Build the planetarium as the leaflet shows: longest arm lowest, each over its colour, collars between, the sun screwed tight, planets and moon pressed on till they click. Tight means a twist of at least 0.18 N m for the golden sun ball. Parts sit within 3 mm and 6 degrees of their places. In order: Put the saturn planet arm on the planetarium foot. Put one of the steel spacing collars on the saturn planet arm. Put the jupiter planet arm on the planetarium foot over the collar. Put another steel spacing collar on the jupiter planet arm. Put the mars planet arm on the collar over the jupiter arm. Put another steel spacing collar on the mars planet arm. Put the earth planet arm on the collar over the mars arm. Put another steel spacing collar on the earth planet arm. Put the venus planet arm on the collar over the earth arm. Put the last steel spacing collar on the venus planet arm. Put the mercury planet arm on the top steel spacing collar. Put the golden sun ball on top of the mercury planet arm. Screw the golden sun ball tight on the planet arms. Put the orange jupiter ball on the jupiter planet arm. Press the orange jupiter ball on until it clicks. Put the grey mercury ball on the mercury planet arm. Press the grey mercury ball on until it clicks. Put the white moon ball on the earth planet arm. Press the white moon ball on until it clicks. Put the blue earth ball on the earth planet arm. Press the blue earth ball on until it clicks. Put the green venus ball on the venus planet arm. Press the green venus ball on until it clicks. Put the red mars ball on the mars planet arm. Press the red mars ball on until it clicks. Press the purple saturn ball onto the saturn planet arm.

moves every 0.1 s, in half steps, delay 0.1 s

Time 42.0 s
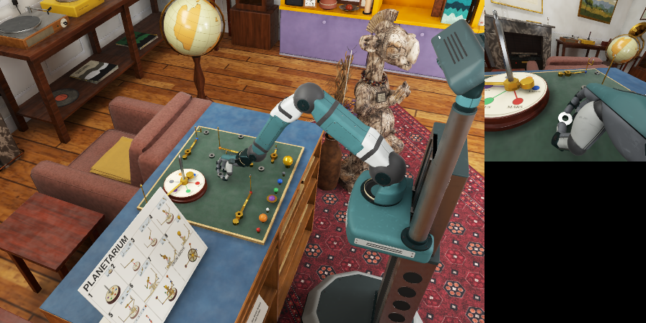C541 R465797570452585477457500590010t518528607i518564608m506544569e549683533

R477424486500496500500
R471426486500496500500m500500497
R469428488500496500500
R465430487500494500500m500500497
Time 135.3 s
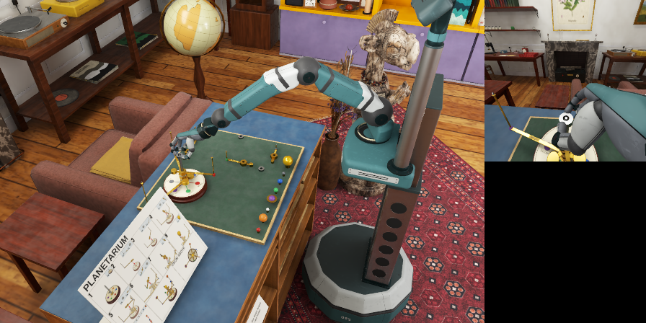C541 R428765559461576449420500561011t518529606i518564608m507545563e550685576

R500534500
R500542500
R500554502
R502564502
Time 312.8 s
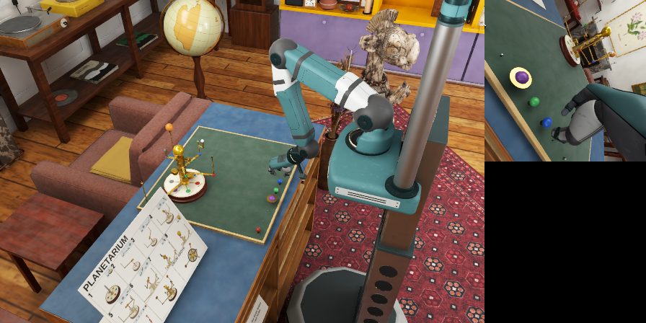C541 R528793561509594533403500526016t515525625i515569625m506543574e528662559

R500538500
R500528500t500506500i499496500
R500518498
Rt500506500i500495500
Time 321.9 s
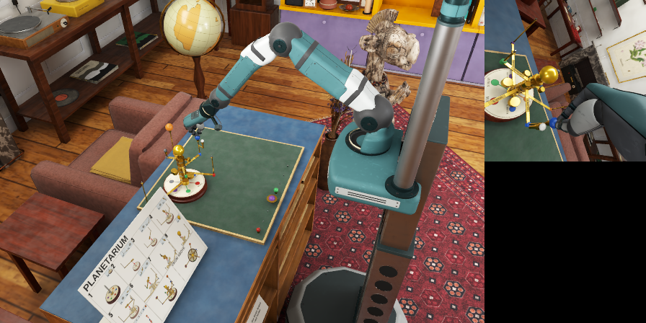C541 R445751581501594534400499504000t515540624i517551626m507543572e528637539

R500522500m500500497
Rm500500497
hold
hold
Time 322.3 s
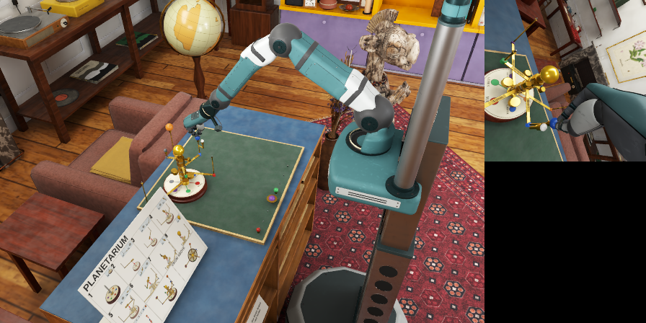C541 R445752580500594534400499504000t514540625i517551625m507543568e527638539

R502500500
R504482500
R514462495498502500500t501508497
R533448484494506500500m500501499
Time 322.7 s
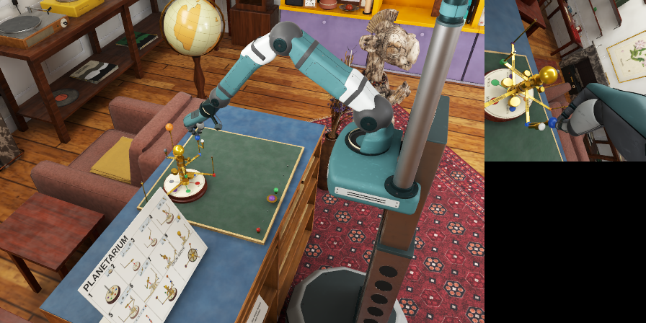C541 R446749581501594534400500504000t515540625i517551625m507543568e528637538

R569460467490512499500t501503498i500498499m500500501
R597486455486518501500t501493500i499508500m500500504
R612516452484520501500t500487500i498516500m500500506
R614540454484522501500t500487501i498516501m500500506
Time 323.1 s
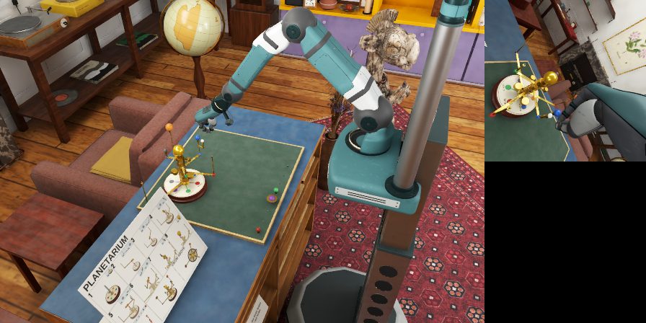C541 R464744571503597525401499515000t515536624i516557625m507544571e539623534

R609560460484522501500i499511500m500500502
R603572463486520501500m500500501
R599580465488518501500
R599586467490516501500
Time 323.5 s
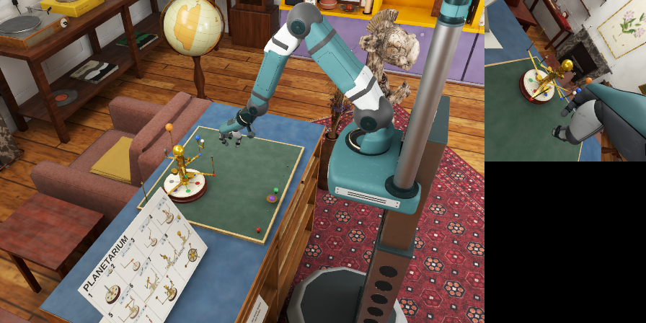C541 R486757563504599515404500529014t515527625i515567625m507544574e539623536

R597586467492516501500
R597586467494514502500
R597586467494514502500
R597586467496514502500
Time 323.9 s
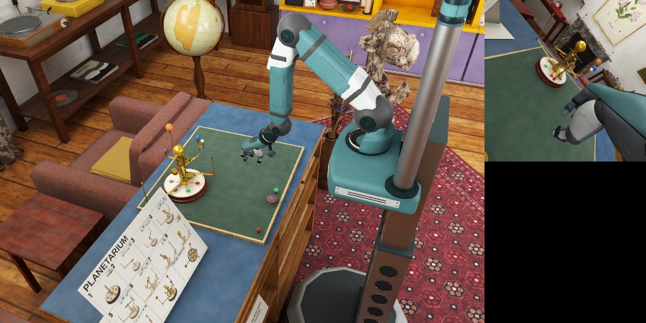C541 R503772556504599510407500538014t515527625i515567625m507544574e534631540

R588578468496512502500
R578568472496510502500
R556550480498508502500
R537536487
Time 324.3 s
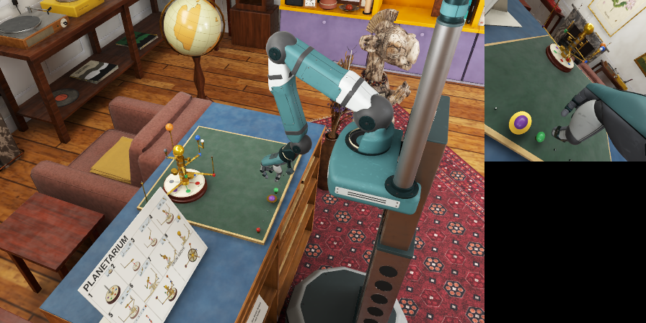C541 R521788549503600506411500546014t515527625i515567625m507544574e525652550

R518520495500502500500
R506508498
hold
hold
R498514500
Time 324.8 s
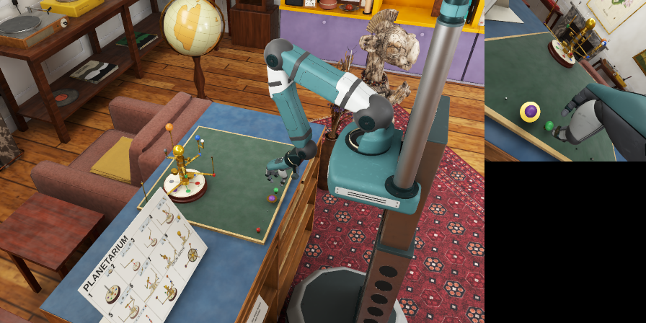C541 R523790548503600506412500547014t515527625i515567625m507544574e524655551

R498528502
R498540502
R498542502
R500538500
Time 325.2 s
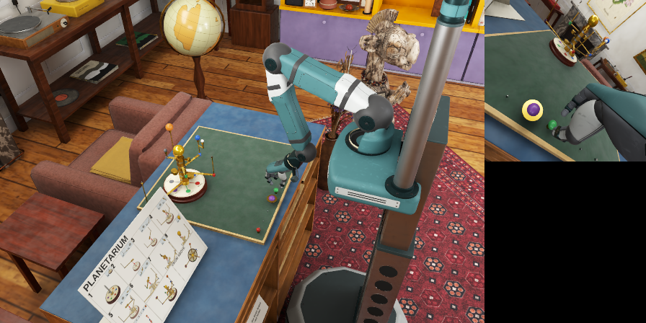C541 R523796549503600506412500547014t515527625i515567625m507544574e523663552

R500530500t500508499i500496500
R500518500
Rt500507500i500496500
R500504500t500504500i500495500
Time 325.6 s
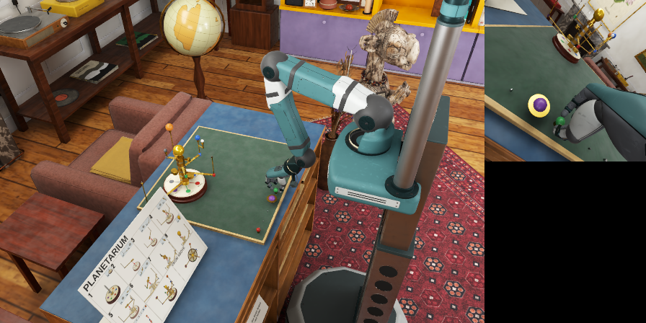C541 R523801549503600506412500547007t515532624i515565625m507544574e522667553

Rt500501500i500498500
Rt501505498i501495498m500500498
R498504500t501507497i501493497m500500497
Ri501494498
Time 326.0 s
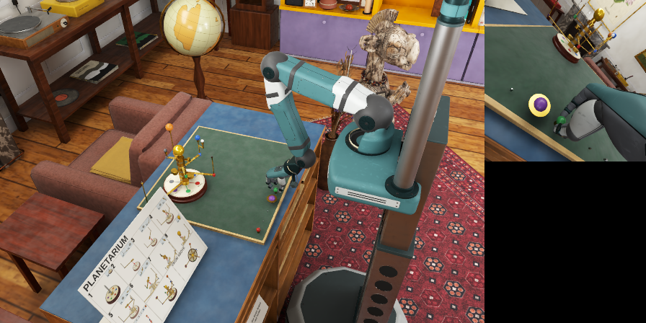C541 R523801549503600506412500547006t515533624i515563625m507544573e522667553

Rt501509498i501493499m500500497
R500500500m500500497
R500490500m500500497
R498478500
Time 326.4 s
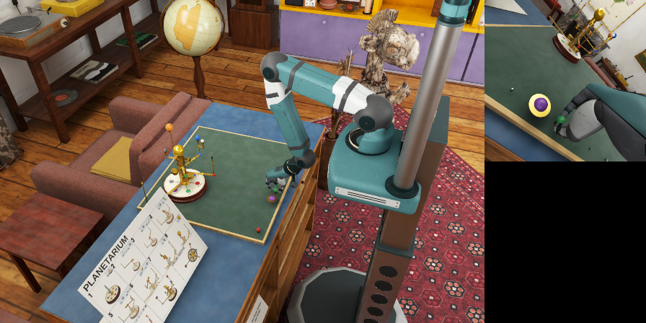C541 R523801548503600506412500547005t515533624i515563625m507544570e522667553

R492472499500498500500i501492498m500500497
R482470501500496500500
R466466500500494500500
R450458500500492500500t501507498m500500497
